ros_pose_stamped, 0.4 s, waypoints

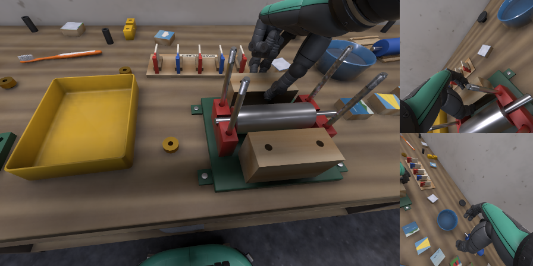R 503 -473 241, 0 0 -100, 91 42 0, 59, tips 15 10 124, 23 84 125, 6 84 126, -10 41 66, -21 39 59. L 448 -155 74, 0 25 -97, -100 2 1, 44, tips 15 -17 124, 24 -76 126, 6 -76 126, -10 -43 56, -22 -41 51. Base. Head -7 36. Camera 229 -11 248, 56 -10 -82, -11 -99 4
right_pose: {position: {x: 0.5026, y: -0.4726, z: 0.2408}, orientation: {x: -0.539, y: -0.842, z: -0.002, w: 0.001}}
right_gripper: {position: 0.0587}
right_thumb: {thumb_x: 0.0153, thumb_y: 0.0099, thumb_z: 0.1243}
right_index: {index_x: 0.0234, index_y: 0.0836, index_z: 0.1253}
right_middle: {middle_x: 0.0061, middle_y: 0.0836, middle_z: 0.1255}
right_ring: {ring_x: -0.0100, ring_y: 0.0406, ring_z: 0.0658}
right_little: {little_x: -0.0211, little_y: 0.0394, little_z: 0.0593}
left_pose: {position: {x: 0.4483, y: -0.1550, z: 0.0742}, orientation: {x: -0.696, y: 0.707, z: 0.090, w: 0.087}}
left_gripper: {position: 0.0443}
left_thumb: {thumb_x: 0.0150, thumb_y: -0.0168, thumb_z: 0.1243}
left_index: {index_x: 0.0238, index_y: -0.0759, index_z: 0.1255}
left_middle: {middle_x: 0.0060, middle_y: -0.0761, middle_z: 0.1256}
left_ring: {ring_x: -0.0105, ring_y: -0.0430, ring_z: 0.0561}
left_little: {little_x: -0.0220, little_y: -0.0414, little_z: 0.0508}
base: {forward: 0.0000, left: 0.0000, turn_left: 0.000}
head: {pan: -0.121, tilt: 0.621}

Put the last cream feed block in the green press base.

right_pose: {position: {x: 0.5027, y: -0.4724, z: 0.2407}, orientation: {x: -0.539, y: -0.842, z: -0.002, w: 0.001}}
right_gripper: {position: 0.0586}
right_thumb: {thumb_x: 0.0153, thumb_y: 0.0096, thumb_z: 0.1243}
right_middle: {middle_x: 0.0061, middle_y: 0.0838, middle_z: 0.1256}
right_ring: {ring_x: -0.0100, ring_y: 0.0406, ring_z: 0.0651}
right_little: {little_x: -0.0208, little_y: 0.0395, little_z: 0.0593}
left_pose: {position: {x: 0.4477, y: -0.1551, z: 0.0736}, orientation: {x: -0.696, y: 0.707, z: 0.091, w: 0.087}}
left_gripper: {position: 0.0374}
left_thumb: {thumb_x: 0.0140, thumb_y: -0.0167, thumb_z: 0.1243}
left_index: {index_x: 0.0238, index_y: -0.0769, index_z: 0.1255}
left_middle: {middle_x: 0.0060, middle_y: -0.0761, middle_z: 0.1266}
left_ring: {ring_x: -0.0107, ring_y: -0.0432, ring_z: 0.0560}
left_little: {little_x: -0.0217, little_y: -0.0415, little_z: 0.0508}
base: {forward: 0.0000, left: 0.0002, turn_left: 0.000}
head: {pan: -0.123, tilt: 0.621}
